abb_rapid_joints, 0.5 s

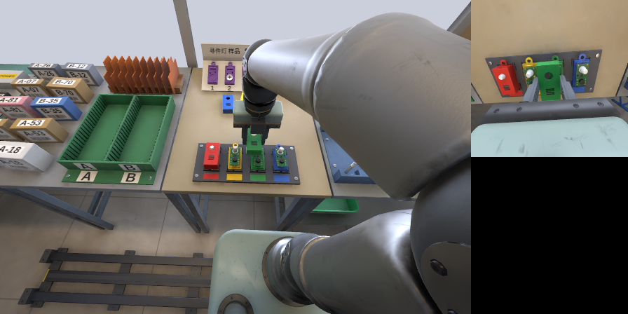R joints 18 -10 36 126 7 62 12, 336 119 87, 0 0 -100, 3 -100 0, 39. Torso joints 315. Camera 2 153 513, 54 3 -84, 5 -100 0
MoveAbsJ [18.2,-10.4,35.6,126.4,7.1,62.2,12.0], vmax, fine, tool0;
g_MoveTo 39.1;
Set_torso [314.8];

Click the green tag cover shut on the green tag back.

MoveAbsJ [18.4,-12.9,33.6,130.6,7.9,60.5,9.4], vmax, fine, tool0;
g_MoveTo 28.1;
